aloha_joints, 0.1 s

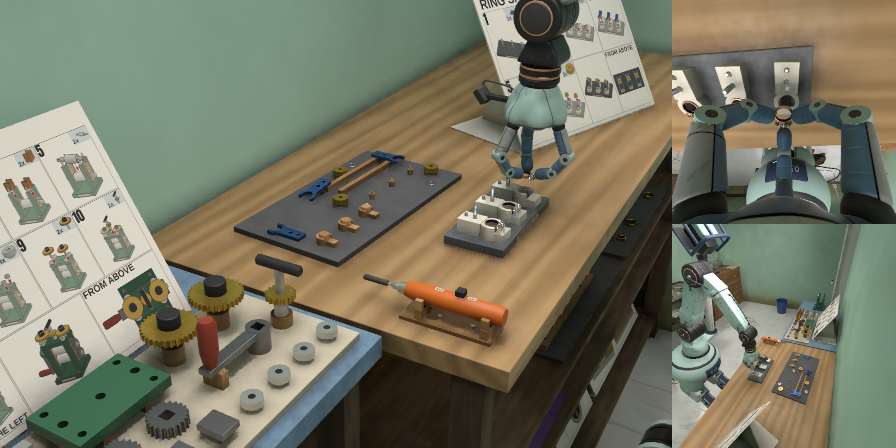R joints 2 11 126 2 32 120, 358 -13 65, 1 1 -100, -55 -83 -1, 21, tips 0 -20 132, 16 9 133, -16 9 133. Torso joints 225. Base. Camera -14 1125 584, 48 -75 -46, -85 -53 -2
[0.040, 0.194, 2.197, 0.027, 0.566, 2.095, 0.15, 0.000, -0.020, 0.132, 0.016, 0.009, 0.133, -0.016, 0.009, 0.133, 0.225, 0.000, 0.000, 0.000]

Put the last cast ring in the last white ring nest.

[0.046, 0.234, 2.212, 0.019, 0.514, 2.095, 0.04, 0.000, -0.016, 0.130, 0.010, 0.006, 0.129, -0.010, 0.006, 0.129, 0.225, 0.000, 0.000, 0.000]
